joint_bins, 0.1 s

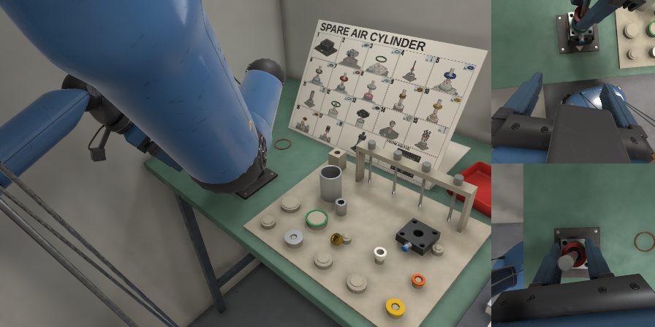R joints -31 22 63 27 -71 115, 494 146 903, -1 50 -87, 100 1 0, 38. L joints 10 -30 126 17 -71 -35, 353 204 955, 46 -19 -86, -39 -92 0, 94. Torso joints 819. Base. Camera -8 -416 1431, 53 58 -61, 64 -75 -15

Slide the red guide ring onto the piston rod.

128 128 126 128 129 127 82 128 128 128 128 128 128 255 128 128 128 128
